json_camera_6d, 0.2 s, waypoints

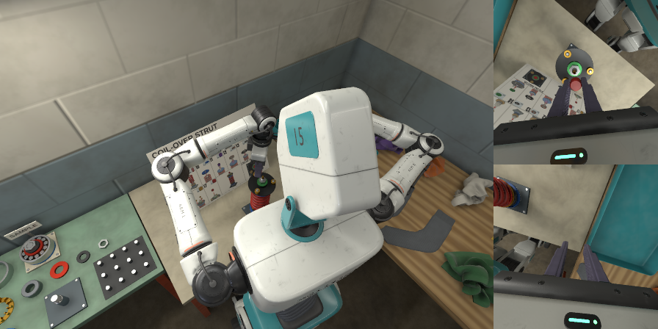R 318 -33 1074, -2 61 80, 70 -56 44, 36. L 45 23 939, -2 60 80, -19 78 -60, 25. Base. Camera 1856, 2 -61 -80
{"right": {"position": [0.318, -0.033, 1.074], "rotation": [-0.715, -0.563, 0.415, 0.699, -0.562, 0.441], "gripper": 0.036}, "left": {"position": [0.045, 0.023, 0.939], "rotation": [0.981, 0.164, -0.101, -0.192, 0.779, -0.597], "gripper": 0.025}, "base": [0.000, 0.000, 0.000]}

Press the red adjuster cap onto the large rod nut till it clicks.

{"right": {"position": [0.318, -0.033, 1.074], "rotation": [-0.715, -0.562, 0.415, 0.699, -0.562, 0.443], "gripper": 0.036}, "left": {"position": [0.048, 0.023, 0.939], "rotation": [0.981, 0.167, -0.101, -0.194, 0.780, -0.595], "gripper": 0.014}, "base": [0.000, 0.000, -0.001]}
